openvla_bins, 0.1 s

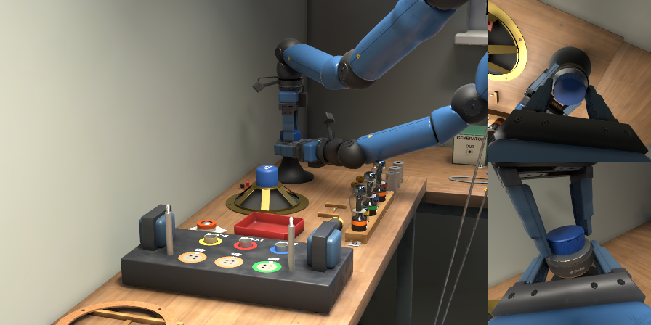R 126 -44 2249, -68 -10 72, 73 -19 66, 78. L 127 -80 2238, 2 97 26, 21 -26 94, 63. Base. Camera 643, -2 -96 -26

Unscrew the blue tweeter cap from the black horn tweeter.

128 128 128 128 128 128 183 128 128 128 128 128 128 121 128 128 128
